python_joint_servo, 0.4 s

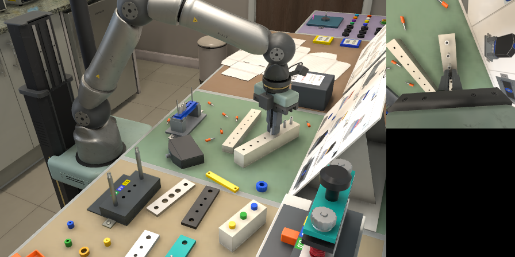R joints -10 26 1 85 0 69 125, 583 102 59, 0 0 -100, 91 -42 0, 7. Torso joints 352. Camera 824 -751 623, -42 73 -54, 88 46 -6
arm.servo_j([-0.176, 0.461, 0.011, 1.475, -0.001, 1.204, 2.189])
arm.gripper.move(0.007)
torso.move(0.352)

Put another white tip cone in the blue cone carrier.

arm.servo_j([-0.179, 0.444, 0.008, 1.424, 0.000, 1.272, 2.188])
arm.gripper.move(0.004)
